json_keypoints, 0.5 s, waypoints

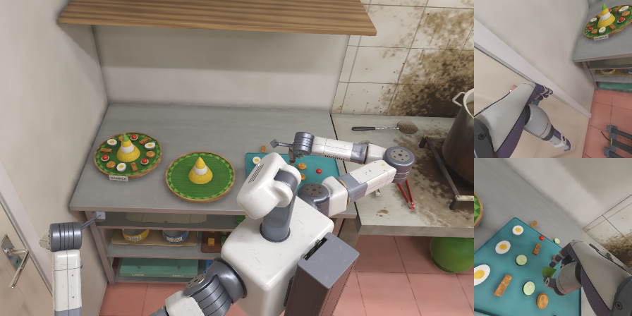R 337 -488 141, 0 0 -100, 64 -77 0, 11, tips 15 27 124, 15 62 126, 6 44 71, -10 40 63, -21 40 57. L 492 386 245, 0 0 -100, -100 0 0, 96, tips 15 12 123, 21 -106 124, 4 -106 125, -13 -107 122, -28 -104 102. Base. Camera -299 550 1268, 49 -54 -68, -72 -70 4
{"right": {"points": [337.5, -487.8, 261.0, 326.9, -475.8, 141.1, 347.0, -499.9, 141.0], "thumb": [15.3, 26.6, 124.3], "index": [15.2, 62.3, 125.6], "middle": [6.2, 43.5, 70.9], "ring": [-9.6, 40.3, 62.6], "little": [-21.2, 39.6, 56.8]}, "left": {"points": [491.6, 385.6, 364.9, 433.5, 385.6, 244.9, 549.5, 385.7, 244.8], "thumb": [15.0, 12.0, 123.1], "index": [21.1, -105.7, 124.2], "middle": [4.0, -106.2, 125.3], "ring": [-12.6, -106.9, 121.5], "little": [-28.2, -104.4, 102.2]}, "base": [0.0, 0.0, 0.000]}

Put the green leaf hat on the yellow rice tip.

{"right": {"points": [490.3, -362.5, 284.7, 484.1, -354.4, 164.8, 496.9, -369.8, 164.7], "thumb": [15.3, 28.9, 124.5], "index": [15.3, 60.2, 125.0], "middle": [6.0, 43.2, 71.3], "ring": [-9.7, 40.4, 62.5], "little": [-21.0, 39.6, 56.6]}, "left": {"points": [491.6, 385.9, 364.9, 433.6, 385.8, 244.9, 549.6, 385.9, 244.9]}, "base": [-0.1, 0.0, 0.000]}
